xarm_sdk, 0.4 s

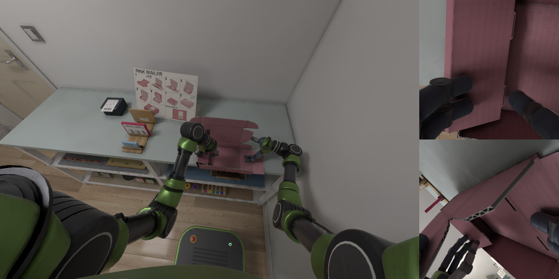R 578 -131 856, -5 88 -47, -57 -41 -71, 105, tips 0 -67 145, 12 47 148, -12 63 147. L 506 76 876, 12 10 -99, 1 -99 -10, 33, tips 0 27 145, 12 -24 146, -12 -22 145. Base. Head 7 54. Camera 103 7 1586, 58 7 -81, 12 -99 0
right.set_servo_cartesian([577.6, -131.4, 855.7, -123.2, 31.4, -15.7])
right.set_gripper_position(710)
right.move_thumb(0.0, -67.1, 144.9)
right.move_index(11.5, 47.3, 148.3)
right.move_middle(-11.5, 63.5, 146.8)
left.set_servo_cartesian([506.2, 76.1, 875.7, -174.1, -6.8, -0.4])
left.set_gripper_position(223)
left.move_thumb(0.0, 27.5, 145.5)
left.move_index(11.5, -23.8, 146.2)
left.move_middle(-11.5, -21.7, 145.1)
base.move(0.0, 0.0, 0.0)
head.move(6.9, 54.3)

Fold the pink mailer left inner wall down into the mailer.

right.set_servo_cartesian([577.4, -130.3, 850.0, -123.0, 31.2, -15.5])
right.set_gripper_position(749)
right.move_thumb(0.0, -65.2, 145.5)
right.move_index(11.5, 62.6, 146.7)
right.move_middle(-11.5, 63.6, 146.8)
left.set_servo_cartesian([499.2, 84.6, 871.8, -158.3, -8.7, -0.3])
left.set_gripper_position(326)
left.move_thumb(0.0, 27.4, 145.5)
left.move_index(11.5, -34.7, 148.5)
left.move_middle(-11.5, -41.1, 149.7)
base.move(0.0, 0.1, 0.0)
head.move(6.8, 54.3)
